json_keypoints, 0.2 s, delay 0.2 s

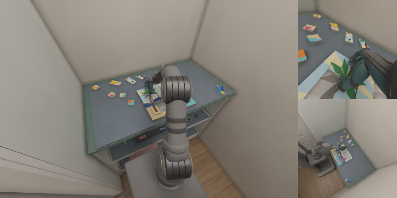R 539 -101 38, -16 37 -92, 99 4 -16, 30, tips 13 10 91, 13 69 92, 5 36 61. Base. Camera 12 126 584, 61 -28 -74, -41 -91 0
{"arm": {"points": [557.9, -145.1, 147.4, 514.2, -101.7, 41.4, 563.4, -99.9, 33.6], "thumb": [13.0, 10.3, 90.7], "index": [12.7, 69.1, 91.8], "middle": [5.4, 36.4, 61.4]}, "base": [0.0, 0.0, 0.000]}

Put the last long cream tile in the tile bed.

{"arm": {"points": [599.4, -127.4, 169.6, 573.9, -71.5, 63.5, 620.8, -87.2, 55.8], "thumb": [12.8, 10.2, 90.9], "index": [12.4, 69.2, 91.8], "middle": [5.4, 36.3, 62.2]}, "base": [0.1, 0.1, 0.000]}
